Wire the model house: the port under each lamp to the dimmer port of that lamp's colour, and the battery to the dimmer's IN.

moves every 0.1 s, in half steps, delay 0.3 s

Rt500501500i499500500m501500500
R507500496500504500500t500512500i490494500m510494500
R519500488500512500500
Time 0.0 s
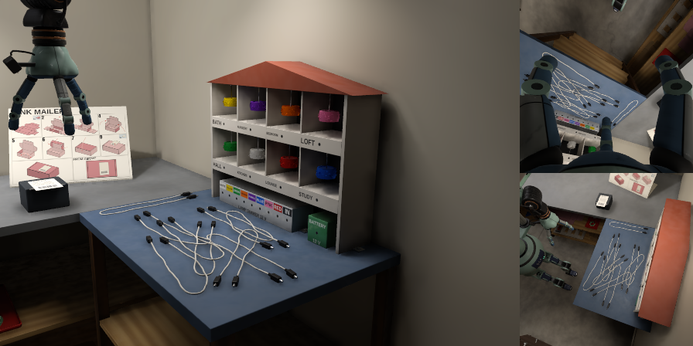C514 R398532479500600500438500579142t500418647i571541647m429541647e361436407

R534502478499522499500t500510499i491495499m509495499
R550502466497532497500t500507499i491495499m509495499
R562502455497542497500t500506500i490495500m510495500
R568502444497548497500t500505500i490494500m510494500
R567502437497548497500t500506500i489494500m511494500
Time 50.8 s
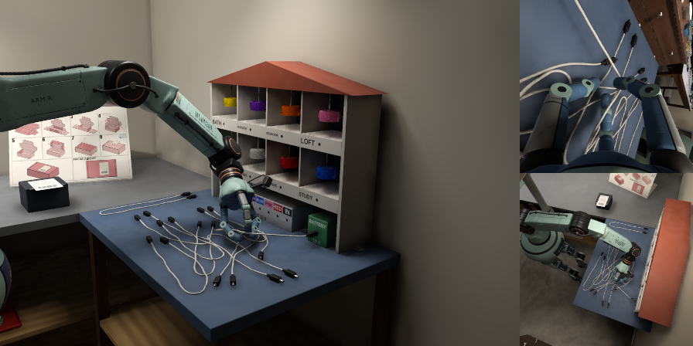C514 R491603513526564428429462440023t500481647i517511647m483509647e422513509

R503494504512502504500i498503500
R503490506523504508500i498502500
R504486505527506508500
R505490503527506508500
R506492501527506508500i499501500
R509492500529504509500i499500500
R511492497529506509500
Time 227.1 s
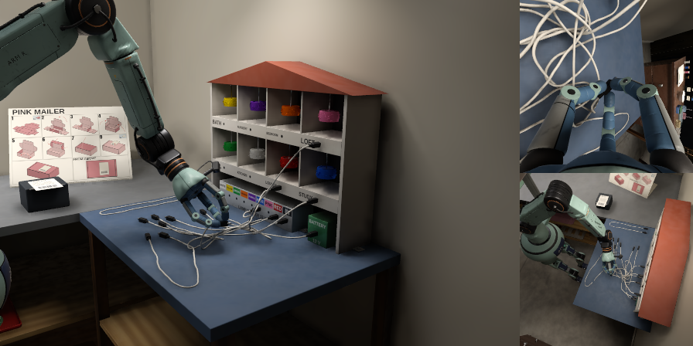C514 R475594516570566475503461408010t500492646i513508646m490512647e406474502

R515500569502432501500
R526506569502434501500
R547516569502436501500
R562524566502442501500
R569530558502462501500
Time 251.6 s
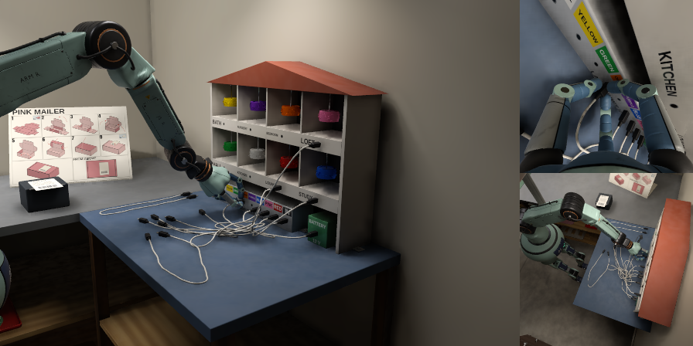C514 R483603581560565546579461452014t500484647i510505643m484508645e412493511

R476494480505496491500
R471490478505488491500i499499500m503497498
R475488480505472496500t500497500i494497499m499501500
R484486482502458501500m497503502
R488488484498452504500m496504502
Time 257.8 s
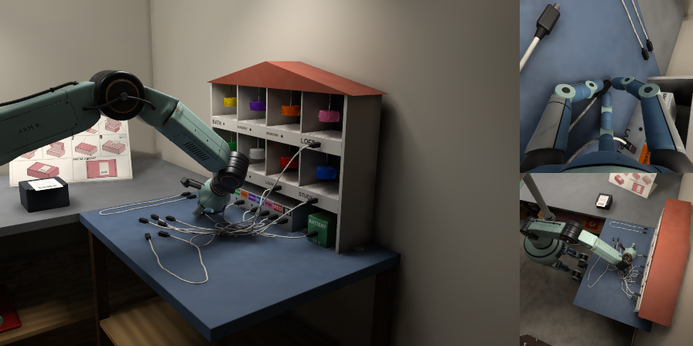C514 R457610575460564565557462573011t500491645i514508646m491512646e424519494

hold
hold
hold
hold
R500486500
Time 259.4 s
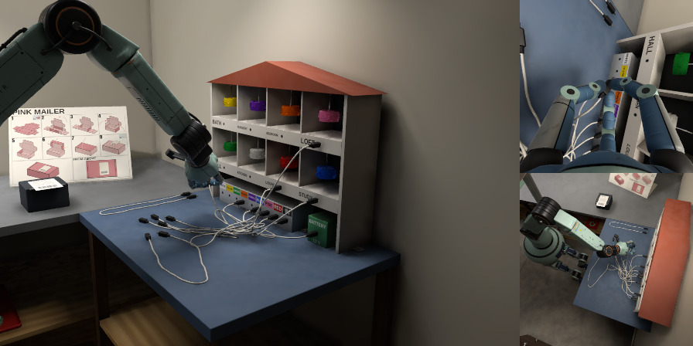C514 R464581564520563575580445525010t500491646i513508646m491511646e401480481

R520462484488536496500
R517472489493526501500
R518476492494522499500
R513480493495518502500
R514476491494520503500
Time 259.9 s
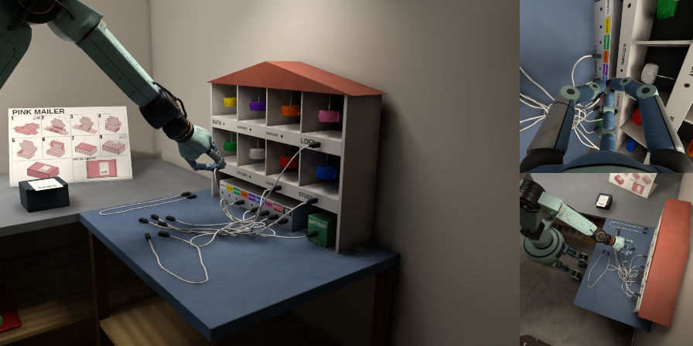C514 R470570558548568555581441502010t500491646i513508646m491511646e390471478

R529464484492530511500
R542452477492540519500
R547450471505538521500
R554450468521534516500
R564450462532530508500
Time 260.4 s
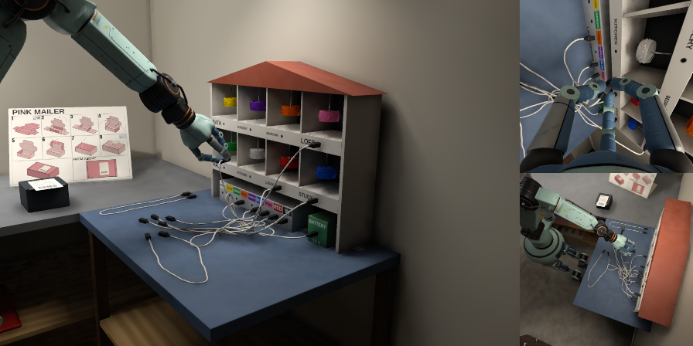C514 R476562553555574538583446486010t500491646i513508646m491511646e388471478

R571452461536526501500
R574458467530522496500
R571466477522516494500
R558482493513510493500
R542496507
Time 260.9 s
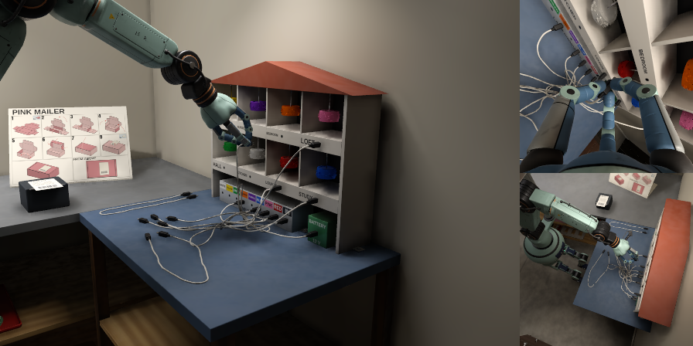C514 R493549544558571539579461452010t500490647i513508646m491511646e391470473

R522502510
hold
R500498500501500498500
hold
hold
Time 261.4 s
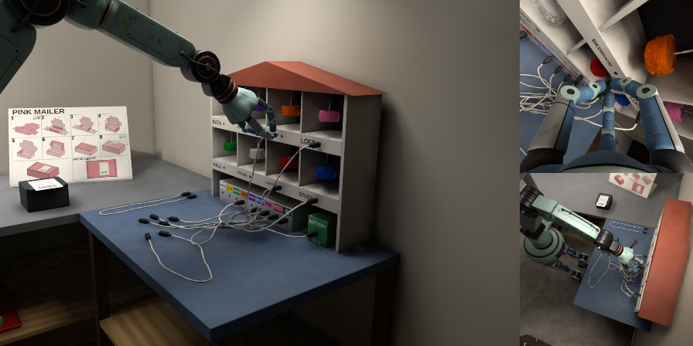C514 R505546544563566540574463444010t500490647i513508646m491511646e396474475

hold
R504502500497494505500
R509502505493488508500
R511500506494490506500
R509502505
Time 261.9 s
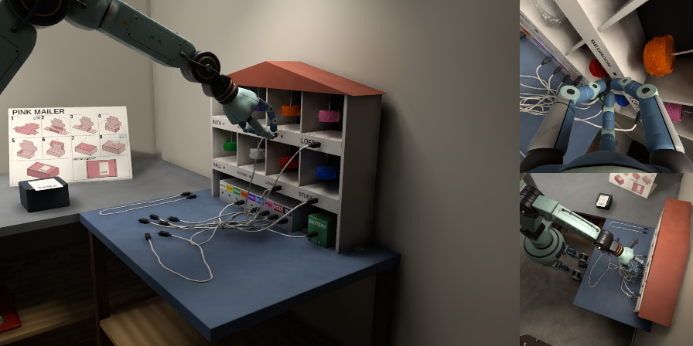C514 R505546544562567541576463446010t500490647i513508646m491511646e397474475

R507500504502498501500
R506500506
R505502503
R507502504
R508502502498494499500
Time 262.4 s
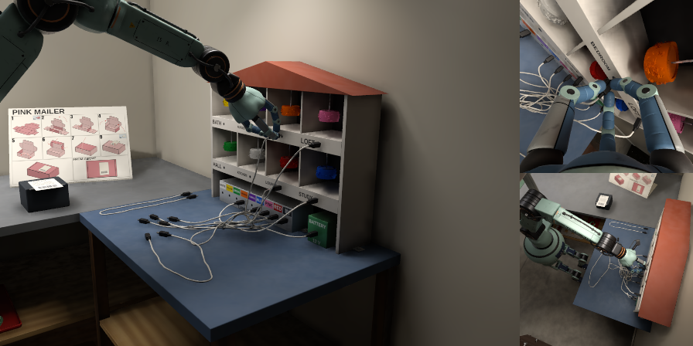C514 R507546545558569543579465450010t500490647i513508646m490510646e400476476

R508500502498490499500
R507500504500498500500
R505500507500510500500
R503500511501516498500
R502500513501516498500
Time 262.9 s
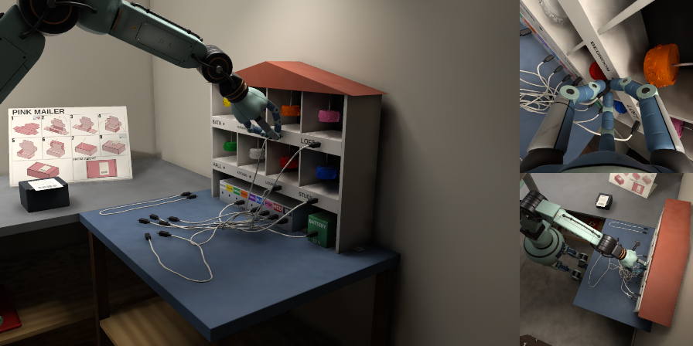C514 R508547545556570544581464453010t500490647i513508646m490509646e401477476

R508502507500504500500
R511502501500488500500
R513502498501480498500
R514502499501482498500
R512500504500496500500
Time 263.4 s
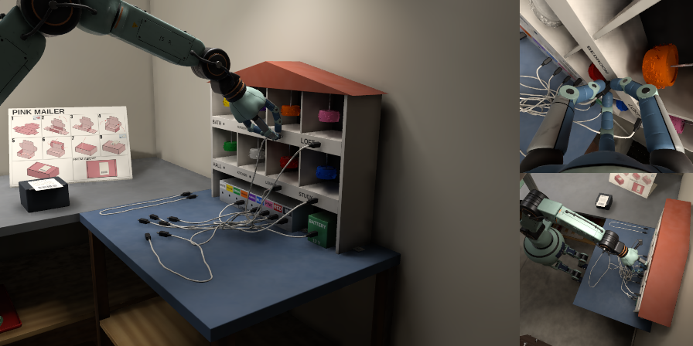C514 R508547546558570543579464451011t500489647i513508646m489508646e401477477

R508500511500512500500
R506502515501520498500
R506502515501520498500
R510502510501504498500
R514502503500488500500
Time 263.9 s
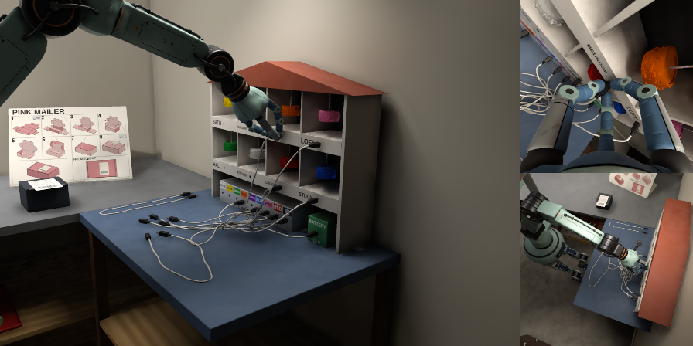C514 R509546547560570540577464447011t500488647i513508646m488507646e401478477

R516504500500480500500
R518504501501482498500
R515504506501496498500
R512502511501510498500i501501501
R509502512501512498500i503502502
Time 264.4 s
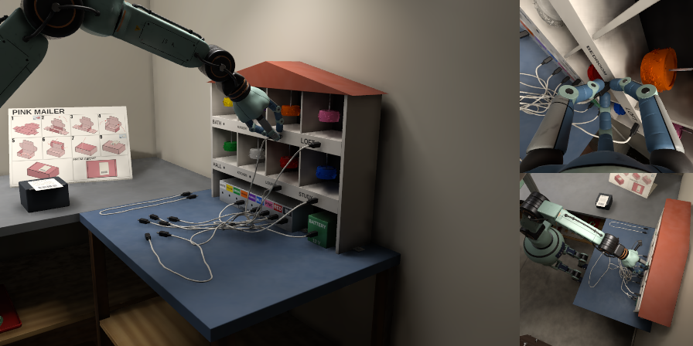C514 R509546547555570545582465455012t500488648i512507646m486505646e402479476

Ri505504503
Ri508505504
Ri510506504
Ri512507505
hold
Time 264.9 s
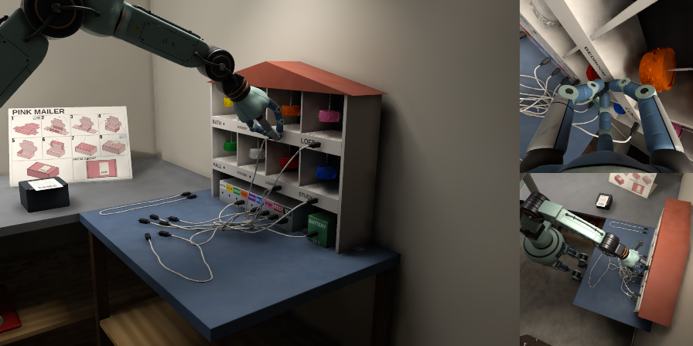C514 R509546547558570542579464450011t500488648i511507646m486505646e402479477

hold
R516500504500492500500
R517498502500488500500
R516498504501498498500
R516498509501510498500
R514500512501518498500
R514500512501518498500
R515500510501504498500
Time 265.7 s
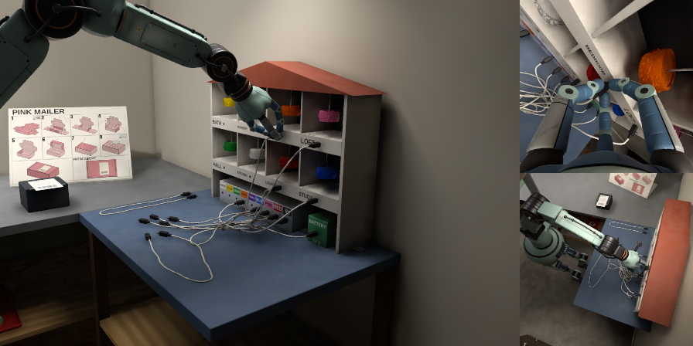C514 R510546547557570543580465452011t500487648i511505646m486505646e402479477

R517502507501490498500
R520502504501484498500i505504502
R519502506501484498500i508506503
R519502508501496498500i511509504
R513504509501510498500i517512506
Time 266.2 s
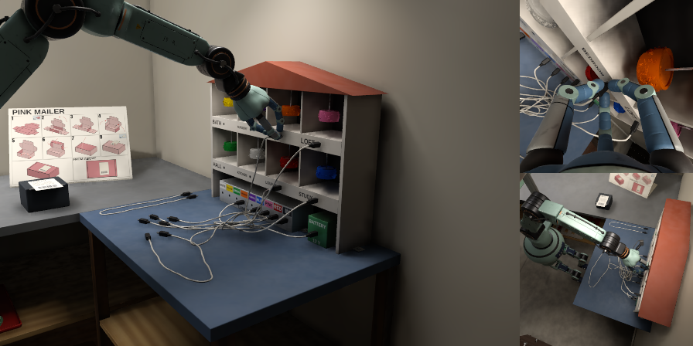C514 R510546547557570542580465451010t500487648i510505645m486504646e403479477

R513504509501510498500i521516508
Ri523518508
R514504508501502498500
Ri506504504
Ri509505506
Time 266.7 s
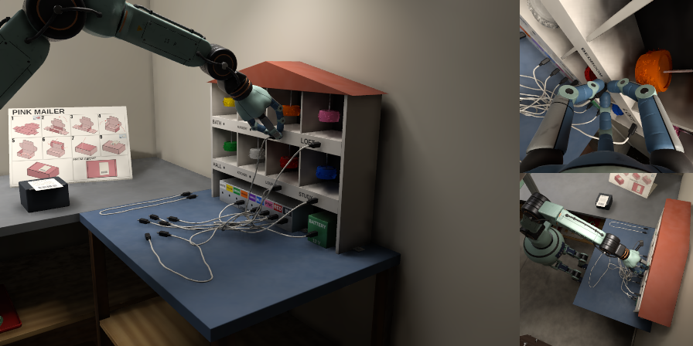C514 R510546547557570543580465451009t500488648i509505644m487505646e403479477

Ri511506507
Ri514509507
R514506508i518511508
Rt500510496i515510507m511492494
R511506506t500503498i505503502m504497498
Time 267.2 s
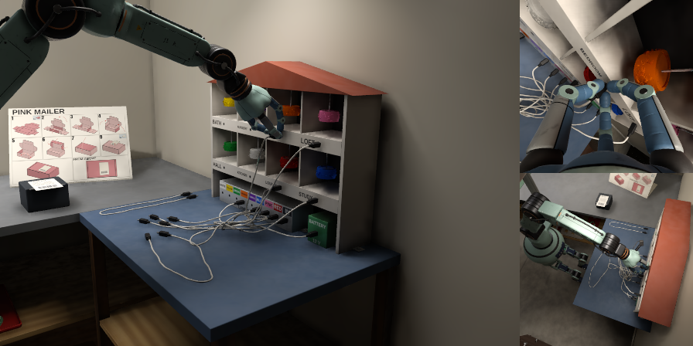C514 R511545547558569543579464450008t500488648i508505645m487505646e403479477

R509504505t500499500i501501500m499500500
R507504504t500497500i503502500m497502500
R504504502t500496500i506504501m496503500
R500504500t500493499i511507503m495504500
Rt500495499i513509504m498503500
Rt500498499i514509504m501501500
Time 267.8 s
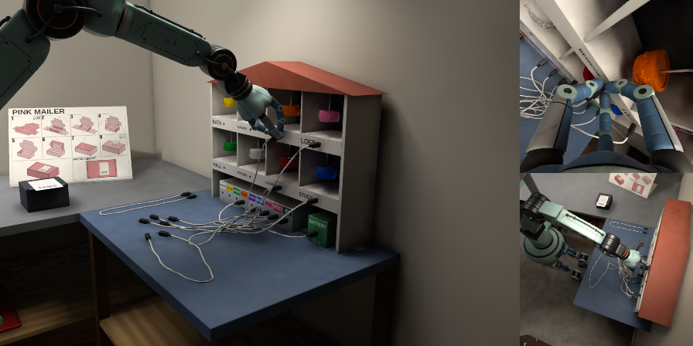C514 R511545547558569543579464450014t500483648i508504643m483507646e402479477

R504498502i515510505
Ri516510506
Rt500501500i517511506m501500500
Ri518512506
R503498499500504491500i519512506
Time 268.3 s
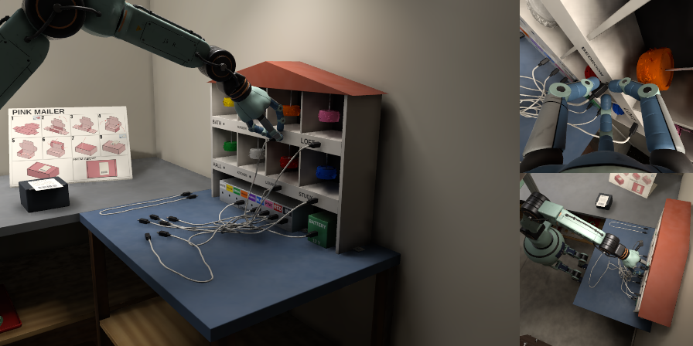C514 R510546547558569543579464450019t500480647i512506643m483509646e402479477

R497500496501506485500i519513506
R491502495505506482500i519514506
R490500493508504481500
R485498490508502481500
R484500487509500484500i506504501
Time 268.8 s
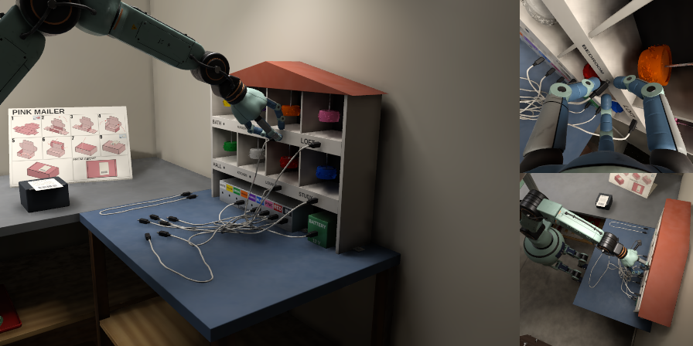C514 R509546546566563542574458447027t500481647i522513648m483509646e399476476

R486504488512496486500i491494498
R488502489514494487500i486491497
R487502491515490490500i487491497
R489502492515490492500
R494502494512494495500
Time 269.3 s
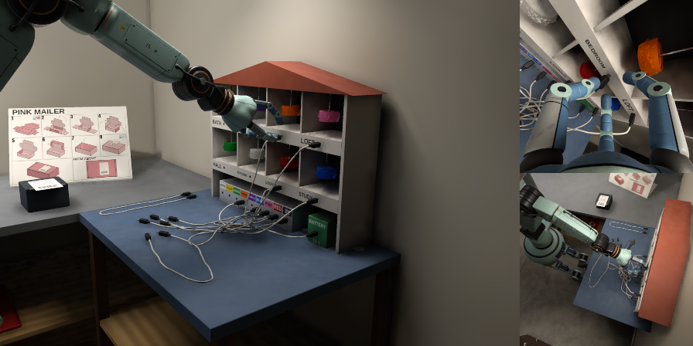C514 R506546543573547550568453444027t500481647i522514648m483509646e395473473

R499502497504498497500
hold
hold
hold
R497502505504504497500
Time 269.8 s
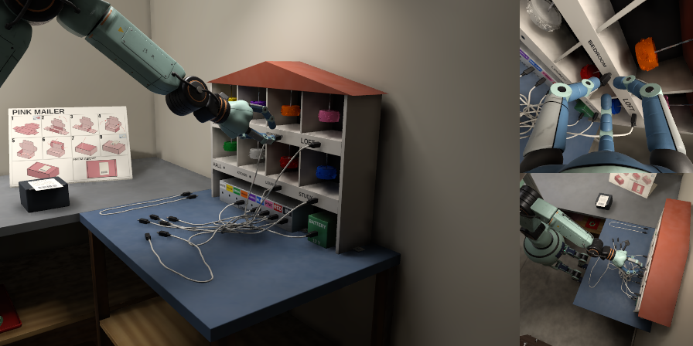C514 R504546542572541555569455443023t500481647i518510647m483509646e395472472

R496506507507508492500
R500510509506512489500
R502508508506512489500
R505508507507512492500
R508504507505510491500
R508502507503506495500
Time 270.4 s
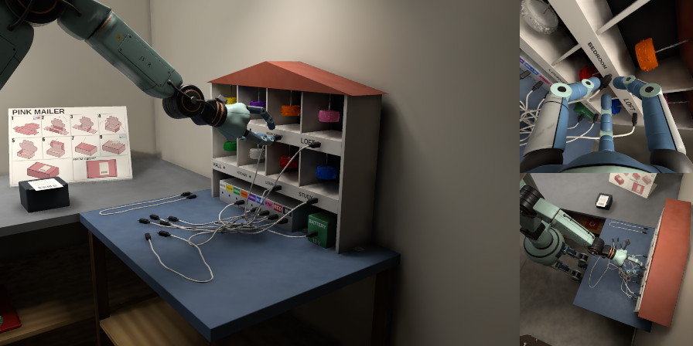C514 R504547544578535552562453437023t500481647i517510647m483509646e396473475

R508502507
R507500504
R505500503
hold
hold
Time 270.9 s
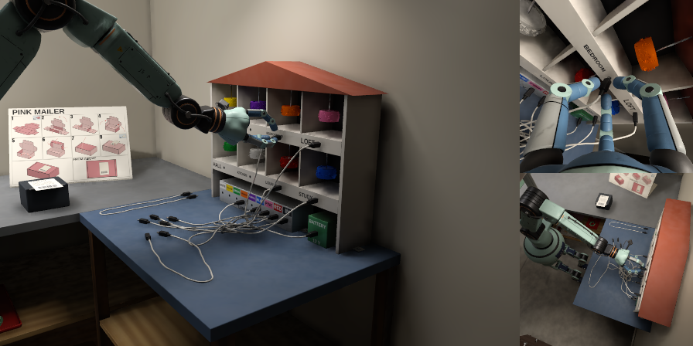C514 R506548545583529548556453432023t500481647i517510647m483509646e398475477

hold
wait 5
Rt500522493i497499499m518490492
Rt500532483i497499500m522487486
Rt500532480i498499500m522488485
Rt500533473m519483484
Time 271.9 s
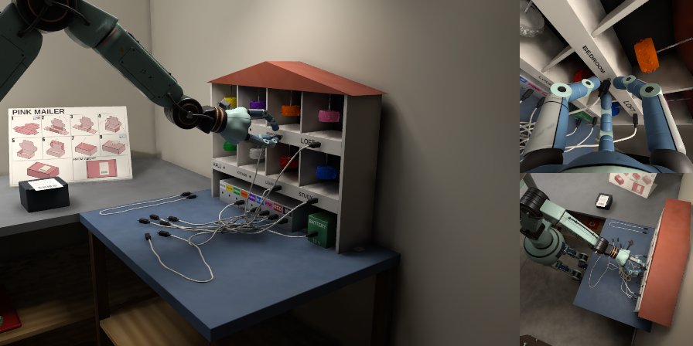C514 R507548545583529548556453432018t500485646i517510647m486508645e398476477

Rt500532470
Rt500530468
Rt500527468
Rt500523472m521469483
Rt500512483m518480485
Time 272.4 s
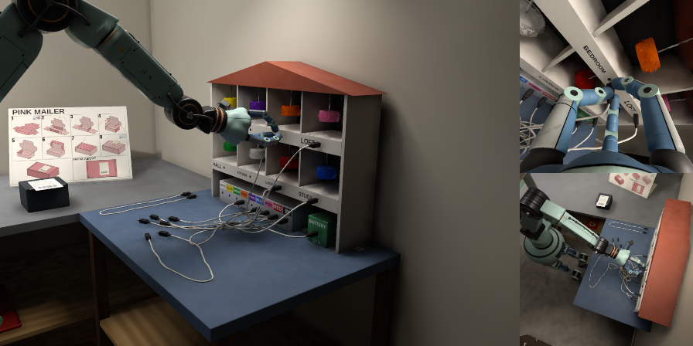C514 R507548545583529548556453432019t500508634i515509647m488524646e398476477

hold
R500500500
hold
hold
hold
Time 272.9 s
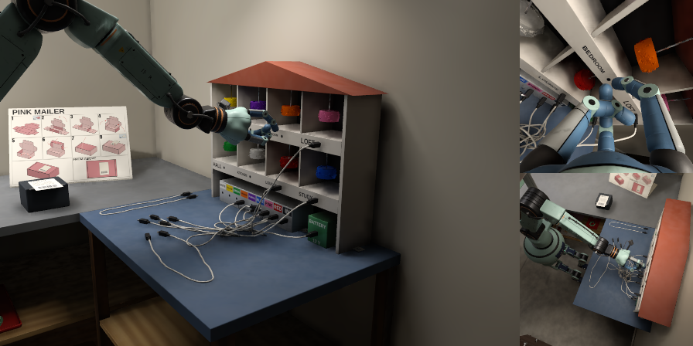C514 R507548545583529548556453432023t500532604i515509647m508494630e398476477

R481504490499500502500t500473532i501500500m476515517
R459510480497498505500t500454541i501501500m475515517
R441524484494496506500t500457534
R432542495493496510500t500471515
R437558511491496513500
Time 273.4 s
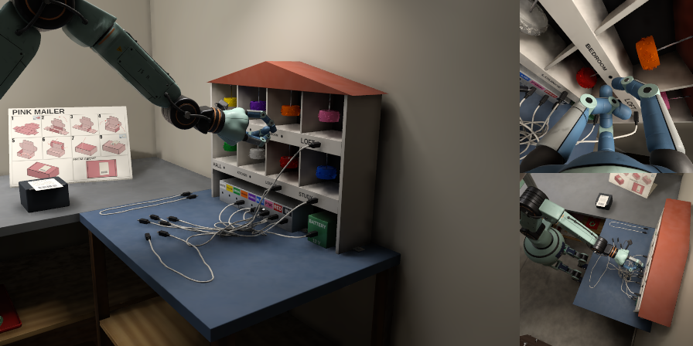C514 R503549543582531548558453433009t500511631i516509647m492504643e395474476

R445566522490494515500
R448572529489492517500
R449572531489492517500t500499500
R454576534489494517500t500499500
R464576537490494515500
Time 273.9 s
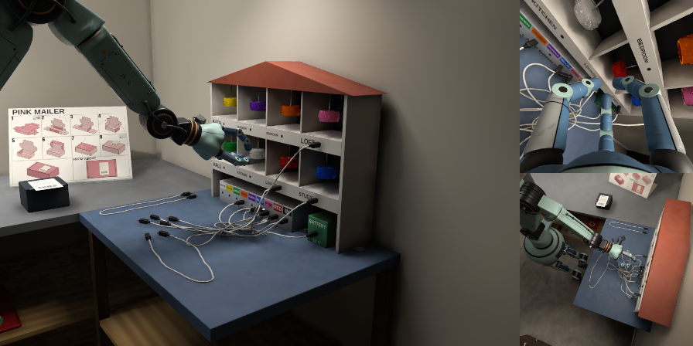C514 R486565546575544549566455440021t500482646i516510647m483509647e393473478

R478580540492494514500
R491582543492494514500
R500582543494496511500
R504572539496498507500
R503560531
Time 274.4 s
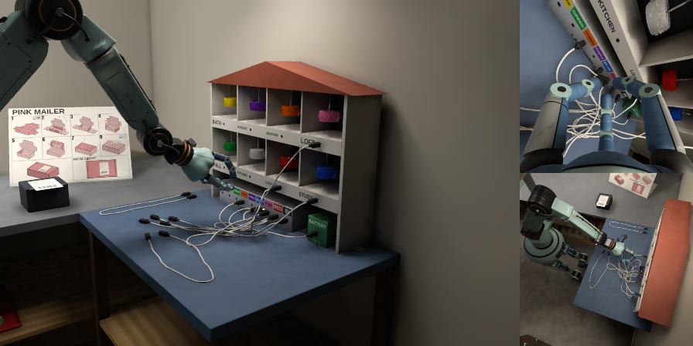C514 R477587557565559548575459448022t500481646i516510647m483509647e398482488

R504546522499498502500
R501524512
hold
R500498500
hold
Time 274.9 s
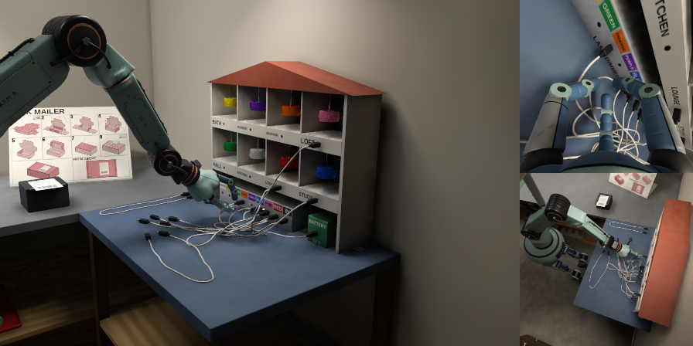C514 R478601564562562548577461450022t500481646i516510647m483509647e404492496

hold
hold
R508508507
R516516513
R519520515
R519518515
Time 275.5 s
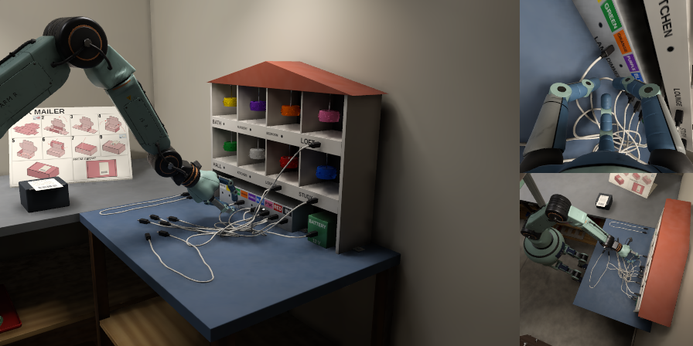C514 R479602565562562548577461450022t500481646i516510647m483509647e404493496

R517516514
R517514511
R511508506
R504502502
hold
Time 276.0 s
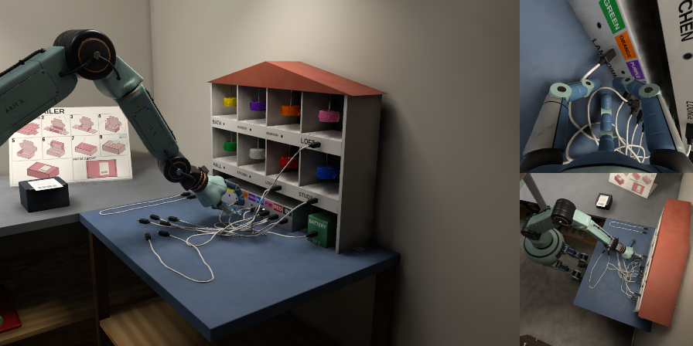C514 R484607569562562548577461450022t500481646i516510647m483509647e407499499

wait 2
Rt500505500i495497500m505498500
hold
Rm505497499
Rt500505500i495497499m505497499
Ri495497500m505497500
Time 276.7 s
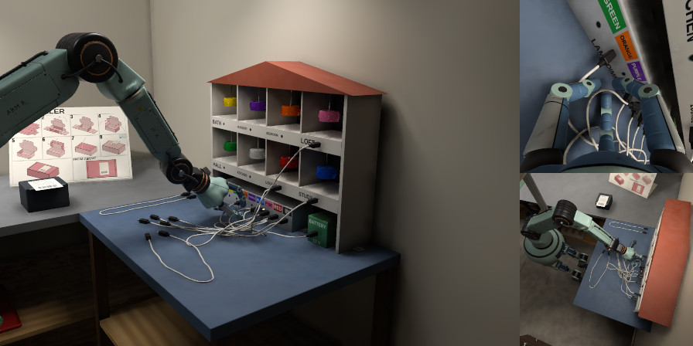C514 R484607569562562548577461450014t500485646i513508647m487508647e408500499

Rt500505500
Rt500505500i496497500m504498500
Rt500505500i494496499m505497499
Rt500506499m506496499
Rt500502499i492495498m506496499
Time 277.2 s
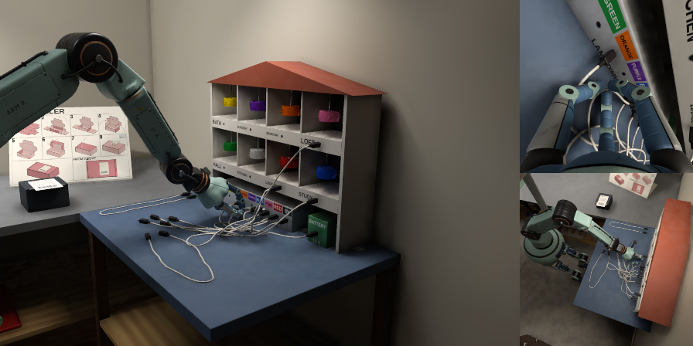C514 R484607569562562548577461450005t500490647i509506648m491505647e408500499

Ri496497498m507495499
Rt500508497i491495495m508495496
Rt500513494i486493491m513494492
Rt500516492i482491488m517492488
hold
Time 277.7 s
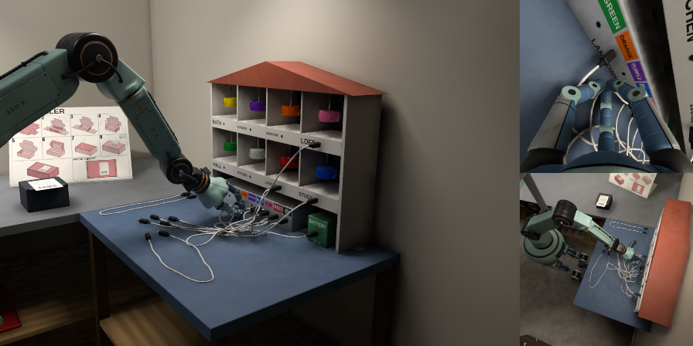C514 R484607569562562548577461450002t500490649i508503649m493504649e408500499

Ri483490489m516491489
hold
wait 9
R501488498
R500474496
R499468493
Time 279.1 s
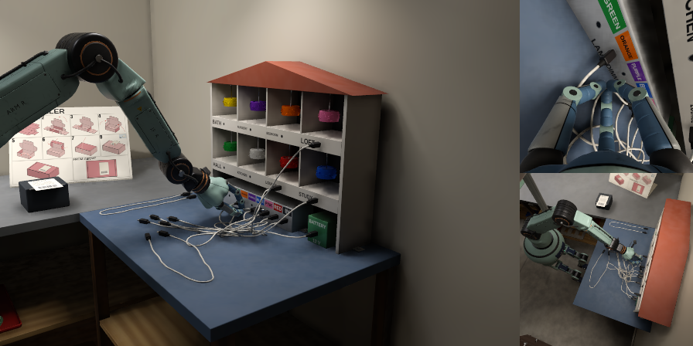C514 R484607569562562548577461450001t500491648i507504648m493504648e408500499

R500472491
R500482496
hold
hold
hold
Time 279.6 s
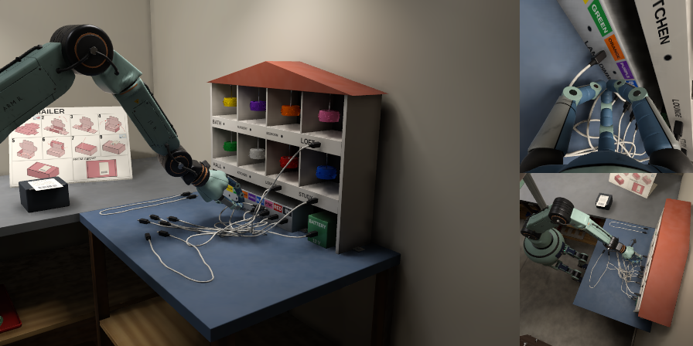C514 R484600567562562548577461450001t500491648i507504648m493504648e406495496

hold
R500490496502500496500
R499478493503500495500
R498466487507500492500
R497460485507500490500
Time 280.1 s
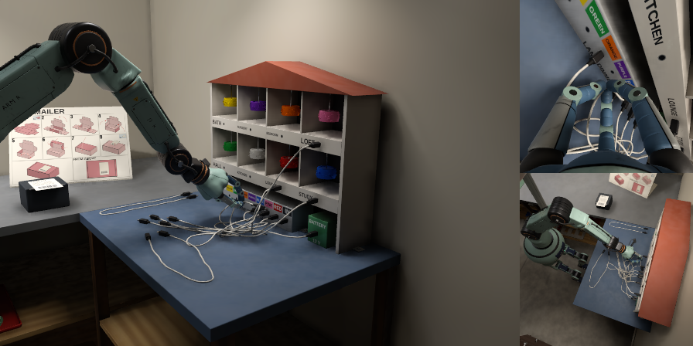C514 R484599567563561548577460450001t500491648i507504648m493504648e406494496

R493456483508492489500
R489458483507482490500
R484462484503470495500
R481468485497460501500
R480478487494454503500
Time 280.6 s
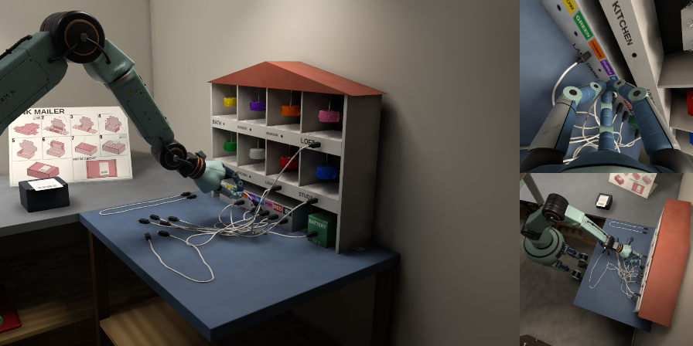C514 R483590564565553554576457451001t500491648i507504648m493504648e403487491

R478484490493454505500
R476490494490452506500
R475492496491452504500
R473494499491452504500
R472496501489454503500
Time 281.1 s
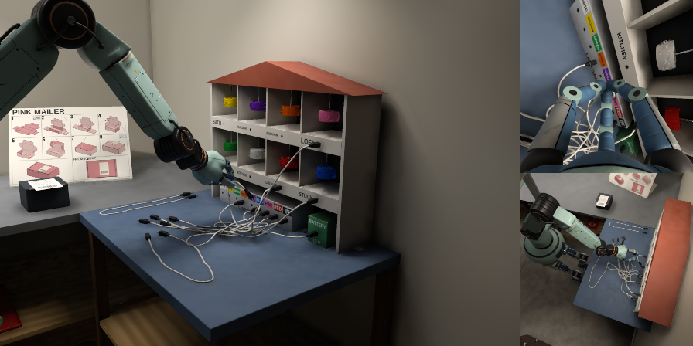C514 R476583561540555573589458484001t500491648i508504648m493504648e404482482

R470498504490452501500
R468500505493454501500
R468500505495460502500
R472500505496472500500
R484500505497484501500
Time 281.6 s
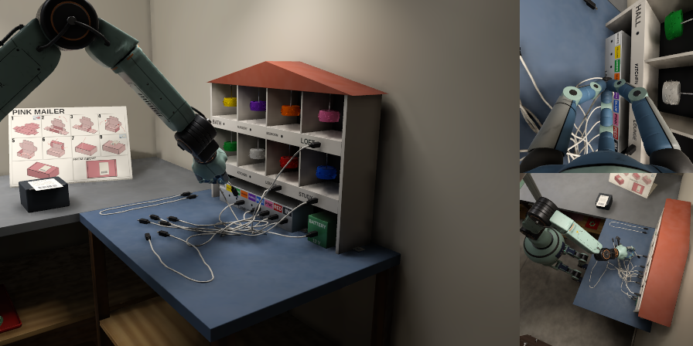C514 R468581562504563578588460527001t500491648i508504648m493504648e408485480

hold
hold
hold
hold
hold
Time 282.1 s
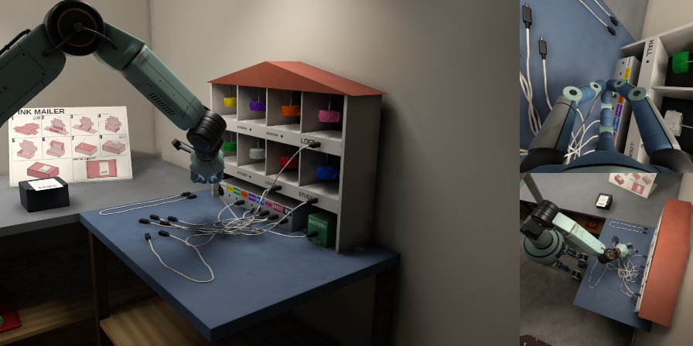C514 R462582562490565576582462543001t500491648i508504648m493504648e409487481

hold
R494502503500488500500
R487502507500476500500
R486504509500470500500
R486504509500470500500
R487502507500470500500
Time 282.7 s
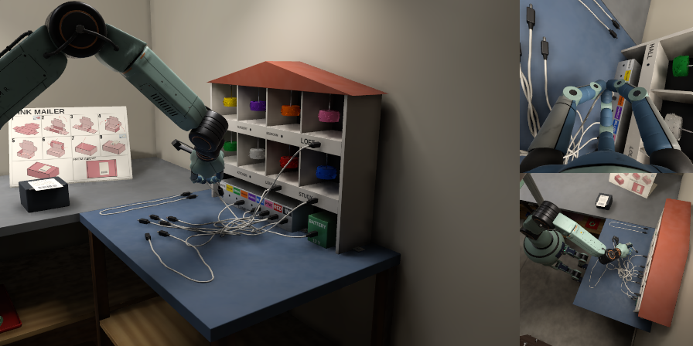C514 R461582563484565575578462550001t500491648i508504648m493504648e411488481

R487502507500468500500
R490502506500468500500
R490502506502468501500
R489504508502468501500
R489504508500468500500
